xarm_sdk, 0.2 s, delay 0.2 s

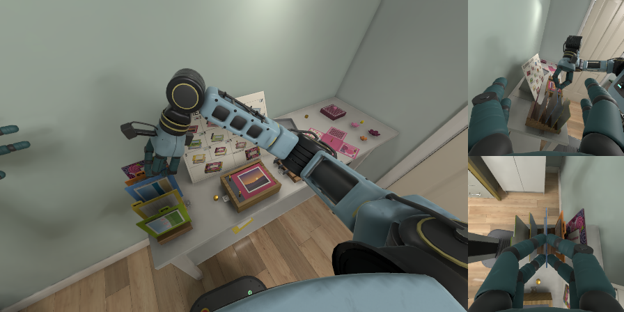R 433 71 246, -3 53 -85, 99 15 6, 0, tips 19 -6 131, 19 7 131, -19 8 131, -19 -7 131. L 474 304 363, 22 -97 -15, -93 -25 26, 112, tips 19 66 131, 19 -66 131, -19 -66 131, -19 66 131. Base. Head -20 49. Camera 127 -25 591, 62 -23 -75, -34 -94 0
right.set_servo_cartesian([432.6, 70.9, 246.4, 176.0, -31.9, 100.9])
right.set_gripper_position(0)
right.move_thumb(18.6, -5.9, 130.8)
right.move_index(18.6, 6.9, 130.7)
right.move_middle(-18.6, 7.9, 130.9)
right.move_ring(-18.6, -6.9, 131.2)
left.set_servo_cartesian([473.6, 303.7, 363.2, 119.3, -72.7, -15.6])
left.set_gripper_position(850)
left.move_thumb(18.6, 66.1, 131.0)
left.move_index(18.6, -66.1, 131.0)
left.move_middle(-18.6, -66.1, 131.0)
left.move_ring(-18.6, 66.2, 131.0)
base.move(0.0, 0.0, 0.0)
head.move(-20.1, 48.7)

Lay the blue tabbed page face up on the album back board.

right.set_servo_cartesian([443.0, -9.5, 273.4, 177.6, -32.7, 98.5])
right.move_thumb(18.6, -3.7, 129.8)
right.move_index(18.6, 3.9, 128.7)
right.move_middle(-18.6, 3.9, 128.9)
right.move_ring(-18.6, -2.1, 129.1)
left.set_servo_cartesian([473.6, 303.3, 363.2, 119.6, -72.7, -15.9])
